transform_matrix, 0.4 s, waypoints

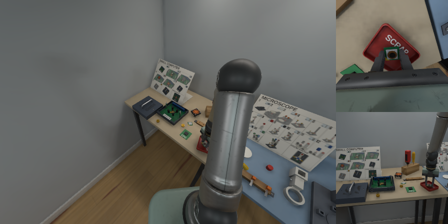R 395 -135 25, 0 0 -100, -95 -30 0, 34. Head -5 46. Camera 13 143 740, 69 -6 -72, -8 -100 0
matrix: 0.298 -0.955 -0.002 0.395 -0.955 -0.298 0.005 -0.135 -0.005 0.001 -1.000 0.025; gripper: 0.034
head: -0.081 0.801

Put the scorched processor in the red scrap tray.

matrix: 0.298 -0.954 0.000 0.395 -0.954 -0.298 0.005 -0.135 -0.004 -0.002 -1.000 0.018; gripper: 0.001
